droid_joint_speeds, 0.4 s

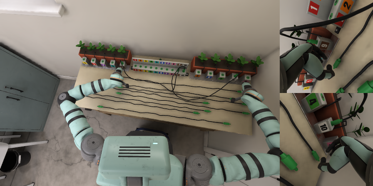R joints 70 94 -82 92 66 -44 47, 547 -543 38, 3 -37 -93, 100 0 3, 10, tips 15 23 91, 14 56 92, 6 36 62. L joints 69 67 -66 114 68 -100 90, 544 280 39, 3 38 -92, -100 1 -3, 10, tips 14 -23 91, 14 -56 92, 5 -36 62. Torso joints 215. Base. Camera 195 -36 940, 25 15 -96, 18 -98 -10

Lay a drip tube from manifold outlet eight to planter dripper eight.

[-0.15, -0.15, 0.00, -0.11, -0.25, 0.10, 0.18, 0.88, 0.000, 0.000, 0.000, 0.000, 0.000, 0.000, 0.000, 0.000, 0.000, -0.15, -0.10, -0.05, -0.10, -0.24, 0.13, 0.02, 0.87, 0.000, 0.000, 0.000, 0.000, 0.000, 0.000, 0.000, 0.000, 0.000, 0.000, 0.000, 0.000, 0.000]
